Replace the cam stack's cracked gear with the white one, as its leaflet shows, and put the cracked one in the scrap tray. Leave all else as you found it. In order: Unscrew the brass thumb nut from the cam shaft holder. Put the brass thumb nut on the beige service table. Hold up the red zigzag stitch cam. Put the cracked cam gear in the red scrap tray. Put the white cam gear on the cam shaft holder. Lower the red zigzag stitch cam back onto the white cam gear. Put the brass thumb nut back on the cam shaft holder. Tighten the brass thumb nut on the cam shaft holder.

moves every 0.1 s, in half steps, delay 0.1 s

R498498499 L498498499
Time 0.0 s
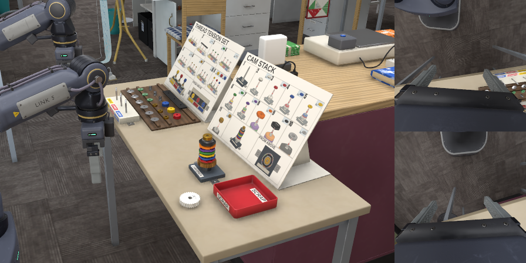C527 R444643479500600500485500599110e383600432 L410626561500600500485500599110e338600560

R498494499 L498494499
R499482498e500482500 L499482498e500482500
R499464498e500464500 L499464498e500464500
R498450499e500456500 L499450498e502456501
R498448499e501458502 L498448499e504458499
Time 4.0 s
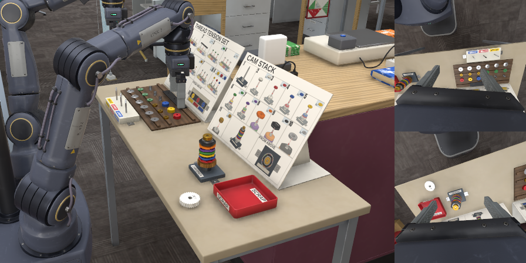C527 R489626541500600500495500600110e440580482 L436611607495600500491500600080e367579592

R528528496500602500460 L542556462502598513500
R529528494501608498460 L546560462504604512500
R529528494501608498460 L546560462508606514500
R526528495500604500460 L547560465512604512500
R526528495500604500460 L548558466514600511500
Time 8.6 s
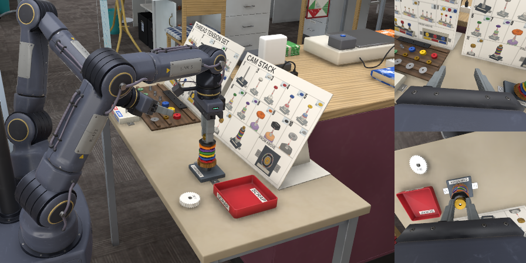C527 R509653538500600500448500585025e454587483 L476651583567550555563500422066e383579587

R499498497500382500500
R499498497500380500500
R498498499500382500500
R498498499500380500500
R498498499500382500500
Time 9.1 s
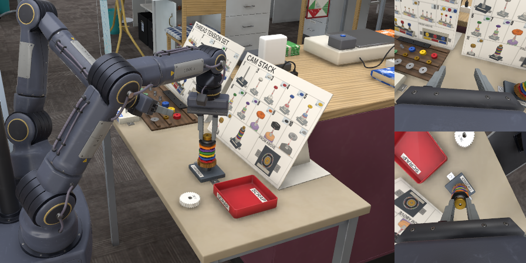C527 R509653538500600500400500491025e458589479 L476651583567550555563500422066e383579587

R498498499500382500500
R498498499500382500500
R498498499500380500500
R498498499500382500500
R498498499500382500500
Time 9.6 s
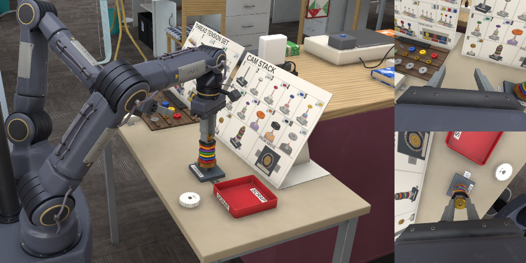C527 R510653538500600500463500407025e462591476 L476651583567550555563500422066e383579587

R498498499500382500500
R498498499500384500500
R498498499500396500500
R498498499500416500510
R498498499500448500508
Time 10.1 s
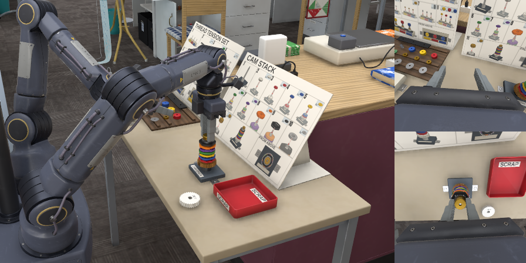C527 R510653538500600500561500420025e466594473 L476651583567550555563500422066e383579587

hold
hold
hold
hold
R498500499500506500500
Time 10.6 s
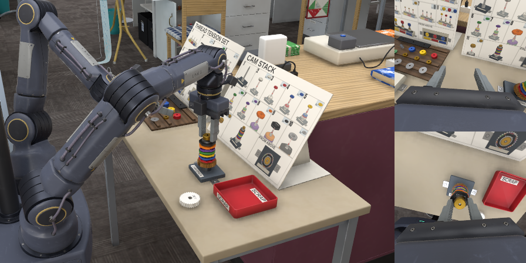C527 R510653538500600500571500430033e466594473 L476651583567550555563500422066e383579587

R497500498500534500500
R497498498500568500500
R496498500500596500500
R497498501500610500500
R498498499500616500500
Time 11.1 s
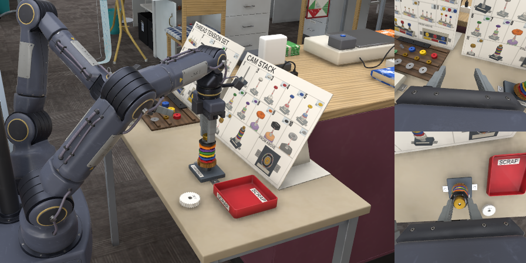C527 R509653538500600500524500403033e463592475 L476651583567550555563500422066e383579587

R498498499500620500500
R498498499500620500500
R498498499500618500500
R498498499500618500500
R497500501500620500500
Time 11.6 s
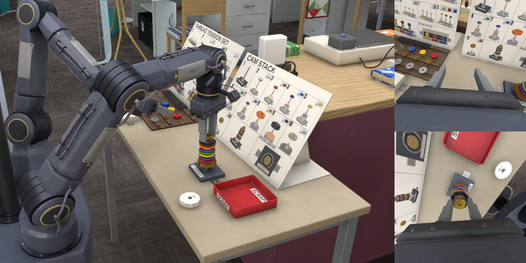C527 R509653538500600501424500435033e459589478 L476651583567550555563500422066e383579587

R497500501500618500500
R498498499500620500500
R498498499500618500500
R498498499499620502500
R498498499499618502500
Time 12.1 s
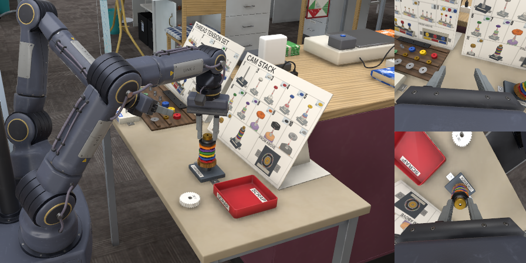C527 R509653538500600500408500540033e455587482 L476651583567550555563500422066e383579587

R498498499500618500500
R498498499500620500500
R498498499500620500500
R498500499500618500500
R497500501500618500500
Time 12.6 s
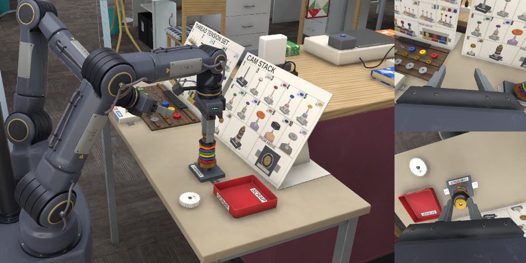C527 R509653538500600500495500600033e452586486 L476651583567550555563500422066e383579587

R497498501500616500500
R500498500500620500500
R498498499500618500500
R498498499500620500500
R498498499500620500500
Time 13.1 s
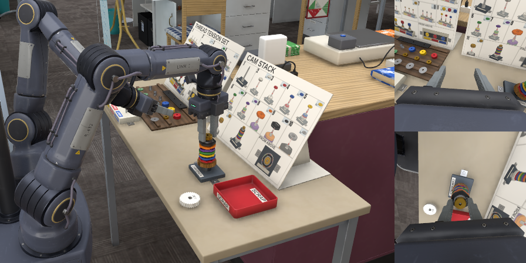C527 R509653538500600500586500550033e448585491 L476651583567550555563500422066e383579587

R498498499500620500500
R498500499500620500500
R498500499500618500500
R498498499498604499500
R498498499498582499467
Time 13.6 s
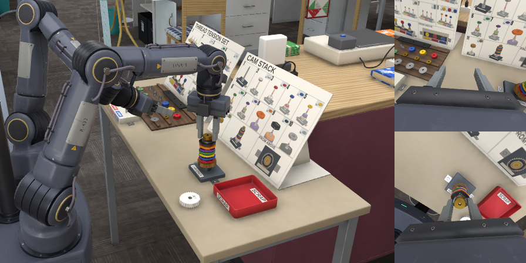C527 R510653538500600500584500446033e443585497 L476651583567550555563500422066e383579587

R498498499500550500500
hold
R498498499500502500500
hold
hold
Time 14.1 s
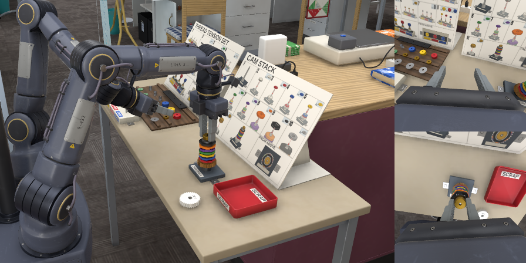C527 R509653538500600500564501423025e443585498 L476651583567550555563500422066e383579587

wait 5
R497498498
hold
hold
R498498496500466500500
R498498496500430500500
R498498496500402500500
R498498496500386500500
R498498496500380500500
